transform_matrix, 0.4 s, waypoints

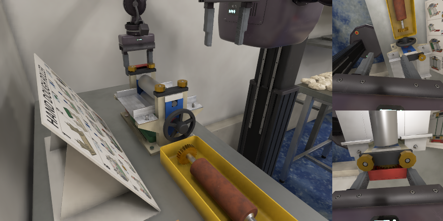R 437 -154 170, 0 0 -100, 100 0 0, 72. L 357 166 312, 0 0 -100, 94 -34 0, 60. Base. Camera 696 526 391, -42 -78 -47, -88 48 -1
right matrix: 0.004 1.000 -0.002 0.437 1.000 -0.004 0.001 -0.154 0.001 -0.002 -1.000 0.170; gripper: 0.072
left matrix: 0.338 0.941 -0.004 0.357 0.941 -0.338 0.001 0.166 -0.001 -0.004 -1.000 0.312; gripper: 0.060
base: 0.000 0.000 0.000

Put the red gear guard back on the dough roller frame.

right matrix: 0.004 1.000 -0.002 0.437 1.000 -0.004 0.002 -0.154 0.002 -0.002 -1.000 0.164; gripper: 0.064
left matrix: 0.338 0.941 -0.004 0.357 0.941 -0.338 0.001 0.166 0.000 -0.004 -1.000 0.312
